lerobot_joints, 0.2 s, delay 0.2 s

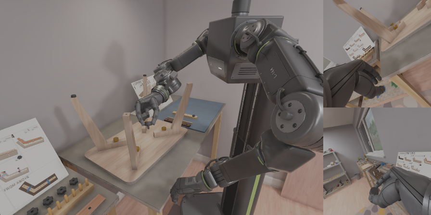R joints 57 -1 -86 96 5 -47 125, 408 279 370, -7 87 -49, 99 12 6, 8, tips 14 24 104, 13 52 105, 6 38 53, -9 36 47, -18 35 43. L joints 26 69 -101 105 -56 -38 125, 301 283 61, 19 -5 -98, -93 29 -20, 13, tips 13 -27 104, 17 -52 106, 3 -52 105, -11 -52 102, -23 -54 92. Torso joints 898. Base. Camera 394 726 605, -6 -92 -39, -100 7 -1
{"right_j1.pos": 57.0, "right_j2.pos": -1.2, "right_j3.pos": -85.9, "right_j4.pos": 95.6, "right_j5.pos": 5.3, "right_j6.pos": -47.4, "right_j7.pos": 125.5, "right_grip.pos": 10, "right_thumb_x.pos": 14.0, "right_thumb_y.pos": 23.9, "right_thumb_z.pos": 104.0, "right_index_x.pos": 13.4, "right_index_y.pos": 52.0, "right_index_z.pos": 105.3, "right_middle_x.pos": 5.7, "right_middle_y.pos": 37.6, "right_middle_z.pos": 52.7, "right_ring_x.pos": -8.7, "right_ring_y.pos": 36.4, "right_ring_z.pos": 47.3, "right_little_x.pos": -18.4, "right_little_y.pos": 35.1, "right_little_z.pos": 42.8, "left_j1.pos": 26.4, "left_j2.pos": 69.0, "left_j3.pos": -100.9, "left_j4.pos": 105.3, "left_j5.pos": -56.2, "left_j6.pos": -38.0, "left_j7.pos": 124.7, "left_grip.pos": 16, "left_thumb_x.pos": 12.8, "left_thumb_y.pos": -26.7, "left_thumb_z.pos": 104.4, "left_index_x.pos": 17.4, "left_index_y.pos": -52.3, "left_index_z.pos": 105.5, "left_middle_x.pos": 3.0, "left_middle_y.pos": -51.7, "left_middle_z.pos": 105.1, "left_ring_x.pos": -10.8, "left_ring_y.pos": -52.4, "left_ring_z.pos": 102.5, "left_little_x.pos": -22.8, "left_little_y.pos": -54.0, "left_little_z.pos": 92.0, "t1.pos": 897.7, "forward.pos": 0.0, "left.pos": 0.0, "turn_left.pos": 0.0}

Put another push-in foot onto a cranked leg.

{"right_j1.pos": 83.3, "right_j2.pos": 9.1, "right_j3.pos": -92.4, "right_j4.pos": 98.7, "right_j5.pos": 45.6, "right_j6.pos": -50.2, "right_j7.pos": 97.5, "right_grip.pos": 0, "right_thumb_x.pos": 15.1, "right_thumb_y.pos": 35.8, "right_thumb_z.pos": 100.5, "right_index_x.pos": 15.0, "right_index_y.pos": 40.5, "right_index_z.pos": 101.4, "right_middle_x.pos": 5.6, "right_middle_y.pos": 37.6, "right_middle_z.pos": 52.6, "right_ring_x.pos": -8.9, "right_ring_y.pos": 35.8, "right_ring_z.pos": 47.9, "right_little_x.pos": -18.0, "right_little_y.pos": 35.1, "right_little_z.pos": 43.0, "left_j1.pos": 26.4, "left_j2.pos": 69.0, "left_j3.pos": -100.9, "left_j4.pos": 105.3, "left_j5.pos": -56.3, "left_j6.pos": -38.0, "left_j7.pos": 124.8, "left_grip.pos": 16, "left_thumb_x.pos": 12.8, "left_thumb_y.pos": -26.7, "left_thumb_z.pos": 104.4, "left_index_x.pos": 17.4, "left_index_y.pos": -51.9, "left_index_z.pos": 105.8, "left_middle_x.pos": 3.1, "left_middle_y.pos": -51.9, "left_middle_z.pos": 105.9, "left_ring_x.pos": -10.8, "left_ring_y.pos": -52.4, "left_ring_z.pos": 102.5, "left_little_x.pos": -22.8, "left_little_y.pos": -53.9, "left_little_z.pos": 92.0, "t1.pos": 897.6, "forward.pos": -0.2, "left.pos": -0.1, "turn_left.pos": 0.0}
